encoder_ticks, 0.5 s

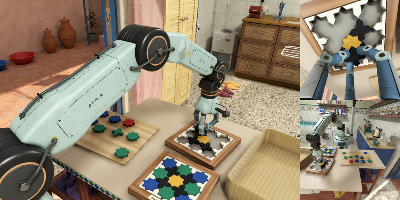R joints 21 53 60 3 60 -141, 593 -236 73, 0 1 -100, -46 89 1, 21, tips 0 -8 146, 20 12 147, -21 12 146. Torso joints 285. Base. Camera -229 -378 641, 80 37 -48, 42 -91 0
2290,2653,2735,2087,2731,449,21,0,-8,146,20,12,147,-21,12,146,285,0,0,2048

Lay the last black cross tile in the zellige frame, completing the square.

2330,2751,2566,2085,2799,420,7,0,-4,145,15,8,144,-16,10,144,285,0,0,2048
